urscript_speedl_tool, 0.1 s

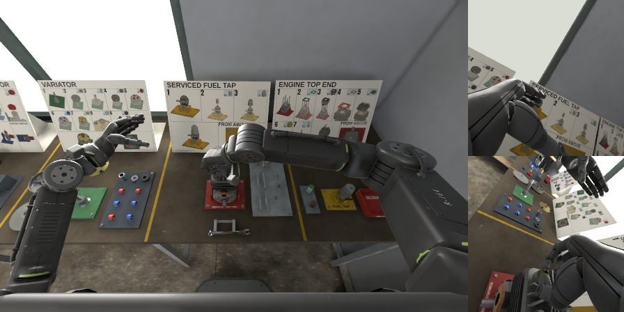R -56 491 303, 0 100 0, -91 0 42, 0, tips 14 31 90, 18 48 93, 5 36 60, -8 33 54, -18 33 48. L -255 378 376, 90 22 38, 35 17 -92, 81, tips 13 10 103, 18 -89 104, 3 -89 105, -11 -90 102, -24 -88 86. Base. Head 0 53. Camera 676, 0 80 60, 100 0 0

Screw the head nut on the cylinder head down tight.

speedl(in_tool([0.000, 0.000, 0.000, 0.00, 0.00, 0.00]), a=5) # right
rq_move(253) # right
set_thumb([0.000, 0.000, 0.000]) # right
set_index([0.000, 0.000, 0.000]) # right
set_middle([0.000, 0.000, 0.000]) # right
set_ring([0.000, 0.000, 0.000]) # right
set_little([0.000, 0.000, 0.000]) # right
speedl(in_tool([0.000, 0.000, 0.000, 0.00, 0.00, 0.00]), a=5) # left
rq_move(0) # left
set_thumb([0.000, 0.000, 0.000]) # left
set_index([0.000, 0.000, 0.000]) # left
set_middle([0.000, 0.000, 0.000]) # left
set_ring([0.000, 0.000, 0.000]) # left
set_little([0.000, 0.000, 0.000]) # left
set_base([0.000, 0.000, 0.00])
set_head([0.00, 0.00])
